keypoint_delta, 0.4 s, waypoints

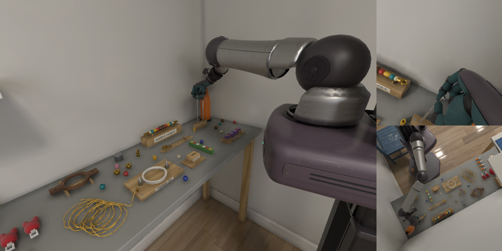R 39 276 1050, -23 97 -12, -72 -9 68, 0, tips 18 36 106, 19 52 108, 7 45 63, -10 41 57, -22 41 51. Base. Camera 468, -2 39 92, 100 5 0

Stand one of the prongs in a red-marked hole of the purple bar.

R568490426492501513501501520t501506497i501494497m500500500r500501499l500500500 B500500500
